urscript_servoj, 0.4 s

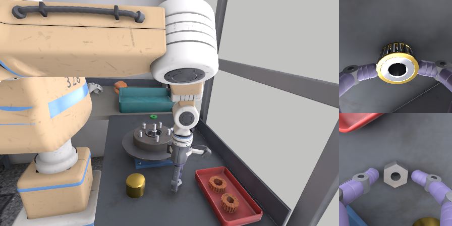R joints 99 14 -123 94 -59 5 -73, 395 -171 17, 0 0 -100, -47 -88 0, 42, tips 0 -30 146, 0 28 147. L joints 90 -1 -120 47 -54 17 7, 530 107 12, 13 -15 -98, 75 66 0, 41, tips 0 31 132, 0 -26 130. Torso joints 487. Base. Camera 238 -574 427, 25 89 -38, 97 -24 8
servoj([1.7285, 0.2478, -2.1417, 1.6345, -1.0249, 0.0910, -1.2749]) # right
rq_move(171) # right
set_thumb([0.000, -0.030, 0.146]) # right
set_index([0.000, 0.028, 0.147]) # right
servoj([1.5626, -0.0140, -2.0894, 0.8140, -0.9445, 0.3046, 0.1167]) # left
rq_move(173) # left
set_thumb([0.000, 0.031, 0.132]) # left
set_index([0.000, -0.026, 0.130]) # left
set_torso([0.487])
set_base([0.000, 0.000, 0.0000])

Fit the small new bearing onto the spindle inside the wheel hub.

servoj([1.7299, 0.2500, -2.1414, 1.6375, -1.0254, 0.0906, -1.2745]) # right
set_thumb([0.000, -0.029, 0.145]) # right
set_index([0.000, 0.029, 0.147]) # right
servoj([1.6326, 0.0326, -2.0371, 0.9410, -0.9928, 0.2747, 0.1401]) # left
rq_move(203) # left
set_thumb([0.000, 0.023, 0.127]) # left
set_index([0.000, -0.016, 0.126]) # left
